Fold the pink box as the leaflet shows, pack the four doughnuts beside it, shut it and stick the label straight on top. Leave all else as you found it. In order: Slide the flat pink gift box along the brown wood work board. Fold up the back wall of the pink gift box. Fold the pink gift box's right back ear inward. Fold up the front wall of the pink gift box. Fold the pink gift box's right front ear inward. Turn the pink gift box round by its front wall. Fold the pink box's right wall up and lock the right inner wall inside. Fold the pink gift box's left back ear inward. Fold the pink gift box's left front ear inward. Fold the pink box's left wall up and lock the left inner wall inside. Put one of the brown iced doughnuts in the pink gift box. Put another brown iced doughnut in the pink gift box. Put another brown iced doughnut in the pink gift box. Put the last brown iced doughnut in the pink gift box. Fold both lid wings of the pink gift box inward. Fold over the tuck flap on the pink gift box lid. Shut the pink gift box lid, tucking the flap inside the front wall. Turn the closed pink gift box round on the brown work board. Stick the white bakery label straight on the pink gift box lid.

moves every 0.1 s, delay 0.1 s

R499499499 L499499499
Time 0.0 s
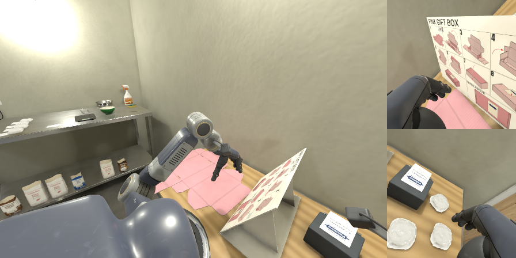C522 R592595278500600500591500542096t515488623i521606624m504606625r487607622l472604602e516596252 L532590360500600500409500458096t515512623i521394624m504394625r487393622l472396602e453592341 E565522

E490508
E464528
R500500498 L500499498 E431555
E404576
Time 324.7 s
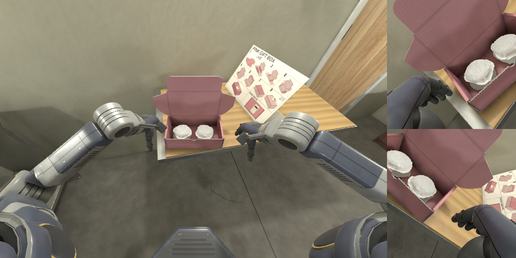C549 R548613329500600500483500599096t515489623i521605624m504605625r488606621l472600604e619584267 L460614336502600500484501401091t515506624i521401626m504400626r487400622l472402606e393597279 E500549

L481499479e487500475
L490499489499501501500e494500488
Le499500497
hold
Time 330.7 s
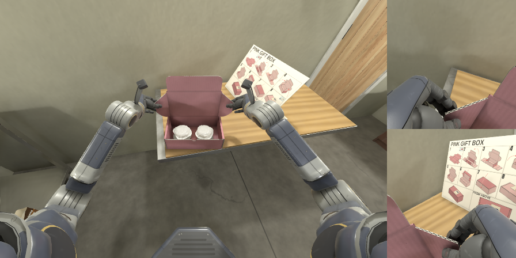C549 R540605377443564551567500574000t515540624i520553625m504553624r488552621l473551609e599607277 L461605376557564552567500426000t515460624i521447625m505447624r487448622l473448610e409615277 E500549

R488500493500519500500e478504519 L511500493500481500500
R488500493500519500500e477501521 L512500494500482500500
R488500493500519501500e476498523 L512500494499482500500
R488500493499514501500t501508497i500495498m500499499r500499500e480498518 L512500493499487500500t501493497i500504498m500502499r501501499
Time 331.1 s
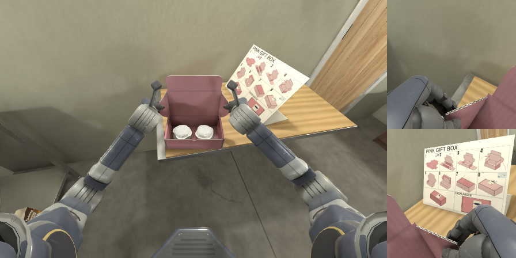C549 R537605374460564566585499552000t515540624i520553625m504553624r488551621l473551609e590609284 L465605374540564566585500448000t515460624i521446625m505447624r487449622l473448610e417616282 E500549

R490500492499504500500t499500500i500499500m500501500r500501500 L511500492500496500500t499500500i500501500m500500501r500499500
R490500491499495499500t500498500i500501500m500502500r500502500l500502500 L511500491500505500500t500502500i500499500m500498500r500498500l500498500
R488500492500489500500t500497500i500502499m500503500r500504500l500503500 L512501492500511500500t499503500i500498500m500497500r499496501l500497500
R486501495500485500500t500499500i500499499m500501500r500502500l500502500 L513501495499515500500t500501500i500501499m500499499r500498500l500498500
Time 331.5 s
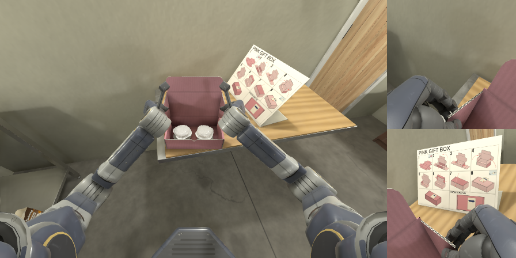C549 R533605371462564567587500549003t515538624i520558626m504554624r488552621l473552609e586610287 L469605371538564567587500450003t515462624i521442626m505446625r487448621l473447610e421616285 E500549

R486501497499483500500t500499500i500498499m500502500r500502500l500502500 L513501497499517500500t500501500i500501499m500498500r500498500l500498500e489500493
R487500498499481500500t500492500i500503499m500508501r500510500l499511500e513497493 L512500498500519500500t500508500i499496499m500492501r500488500l499490500
R487501499500480500500t499490499i501503498m500510501r500512501l500513500e515496492 L513500499500520500500t498509500i499497498m500490501l500489500
R489501500500480500500t498493499i501497497m500507501l499511500 L511501500500520500500t498507499i500502497r500490500l500490500
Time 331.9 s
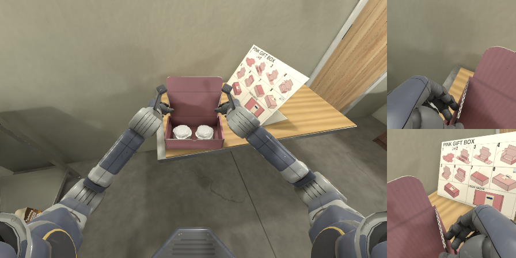C549 R528605370447564555572500569020t516530625i519570627m504560625r488559621l472560609e590610284 L474605370553564555572500431019t516470625i521431627m505440625r487439622l472440610e417617281 E500549

R494501500500480500500t499494499i502500497m500507500r500508500l500509500 L506501500500520500500t499507499i500500497m500493500r501493500l501492500
R498500499500485500500t500497500r500505500 L502499499500515500500t500503500l500493500
Rt500499500l501504500 L500498499500507500500
Ri501501500 L500499499i500499500
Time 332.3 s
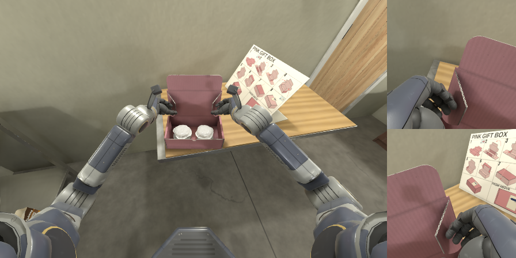C549 R525605370435564541554500584030t515524624i521569623m504569625r488569621l472571609e596608280 L477605370565564541553500415030t515476624i520431623m505431625r488430622l473430610e412616278 E500549

Ri500501501 Li501500501
R507499498500495500500t500498500i500504501m500503500r500503500l500503500 L493500498500504500500t500502500i501497502m500497500r500498500l500497500
R520500495500488500500i500504501 L480500495500512500500
R530500497500483499500t500496500i500506501m500505500r500505500l500504500e529484478 L471500497500517500500t500504500i500494501m500495500r500496500l500495500e474491482
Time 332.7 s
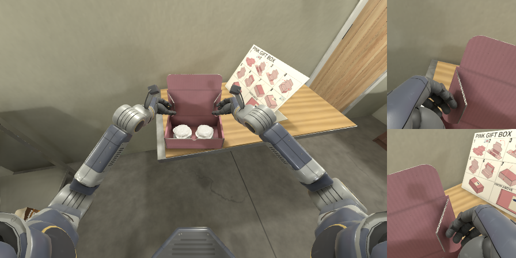C549 R527605369433564537549500587033t515523624i522571624m504571625r488571622l472573609e598608278 L475605369567564537549500413033t515477624i521429625m504429625r488429622l473427610e411616277 E500549

R533500503500482500500i500505501m500503500r500503500l500503500 L467500503500519500500
R536501509499482500500t500495500i500506500m500504500r500504500l500505500 L464501509500519500500t500505500i500494500m500496500r500495500l500496499
R539504513499481500500i499502500r500503500 L461504513500518500500i500498500
R530503518501483500500t500495500i499502500m500505500r500505500l500505500 L470503518500516500500t500505500i500497500m500496500r500495500l500496500
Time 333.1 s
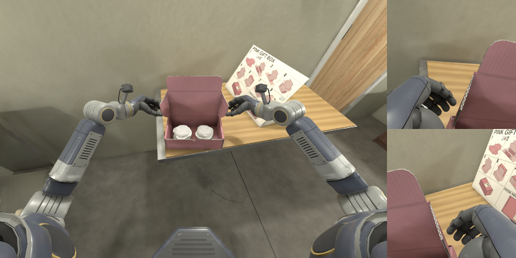C549 R542606371426565518524501597043t515519624i522578625m504575625r488576622l472578609e609600271 L460606371574565518523500403043t514481624i521422625m504424625r488424622l473422609e400611272 E500549

R510500524501487501500l500503500 L490500524500513499500
R494499528500489500500 L506499528501511499500
R490500531500490499500 L510500530501510500500
R492500523500493500500 L507500524500507501500
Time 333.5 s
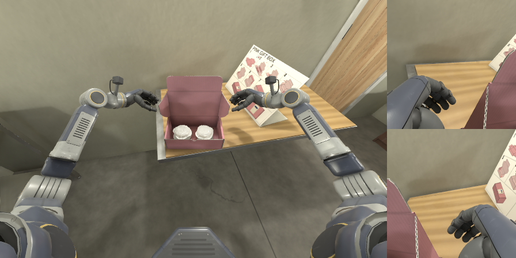C549 R545607381424564503505500600049t515515624i521579625m504580625r488580622l472582609e607595279 L456607381577564503504500400049t514485624i521421625m504421625r488420622l473419609e399603280 E500549

R496499510 L504499510
R500498500501500500500
R500498497 L500498497
hold
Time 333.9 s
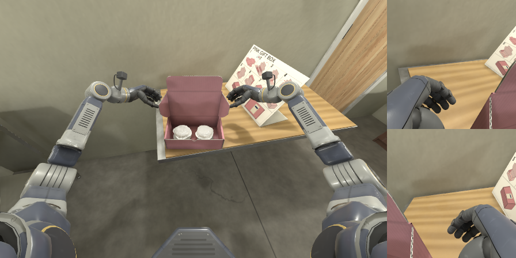C549 R544606386423564500500500600050t515515624i521579625m504580625r488580622l472582609e603593286 L458606386576565500500500400050t514485624i521420625m504421625r488420622l473419609e402599287 E500549

hold
R500501500
L500500500
R500500499
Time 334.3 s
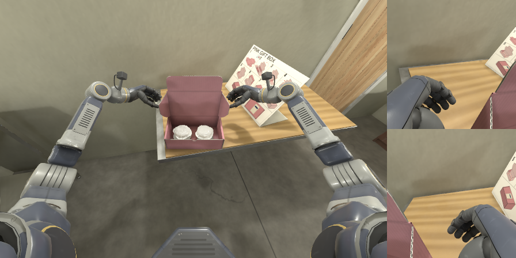C549 R544607386423564500500500600050t515515624i521579625m504580625r488580622l472582609e603593286 L458607386576565500500500400050t514485624i521420625m504421625r488420622l473419609e402599287 E500549

hold
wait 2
R488499491500500501500t500499500i500501500m500501500r500501500l500501500e502501497 L513500492500500499500t501501500i500499500m500499500r500499500l500499500e499503497
R475499484m500499500r500499500l501500500e503504495 L526500485500500498500i499500500r499500500e501507495
R472499485500501501500m500499500r500499500l501500500e500504497 L529500485500500498500r499500500e504508497
